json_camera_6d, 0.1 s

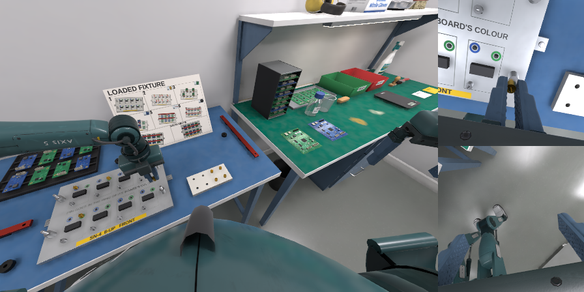R 420 43 329, 0 70 71, 96 21 -21, 110. L -227 107 504, 0 69 72, 90 -31 29, 11. Base. Camera 534, 0 -70 -72
{"right": {"position": [0.420, 0.043, 0.329], "rotation": [0.292, -0.682, 0.670, 0.956, 0.206, -0.207], "gripper": 0.110}, "left": {"position": [-0.227, 0.107, 0.504], "rotation": [-0.430, -0.649, 0.627, 0.903, -0.313, 0.295], "gripper": 0.011}, "base": [0.000, 0.000, 0.000]}

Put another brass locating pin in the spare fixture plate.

{"right": {"position": [0.420, 0.043, 0.329], "rotation": [0.292, -0.681, 0.671, 0.956, 0.207, -0.207], "gripper": 0.110}, "left": {"position": [-0.287, 0.124, 0.488], "rotation": [-0.430, -0.648, 0.629, 0.903, -0.309, 0.299], "gripper": 0.000}, "base": [0.000, 0.000, 0.000]}
